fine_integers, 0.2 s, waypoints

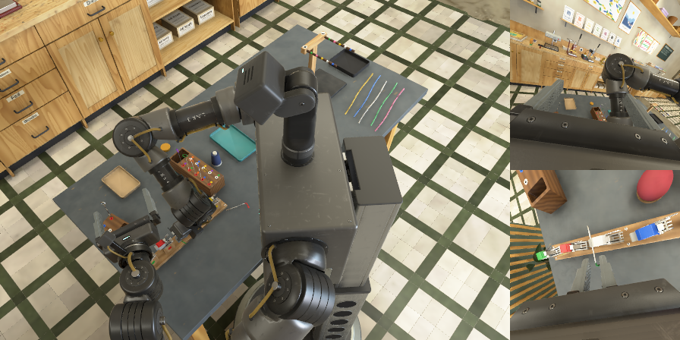R 390 -113 91, 41 -5 -91, -68 -68 -27, 18. L 447 15 489, 35 -94 -7, -92 -35 17, 110. Base. Camera 133 531 1292, 1 -60 -80, -100 4 -4
39043,-11309,9084,-27065,11878,-6203,1764,44692,1530,48919,15787,-9046,13023,11000,0,0,0

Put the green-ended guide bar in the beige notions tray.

39633,-11404,7870,-27042,11877,-6185,1764,44671,1557,48923,15782,-9048,13024,11000,3,0,-3
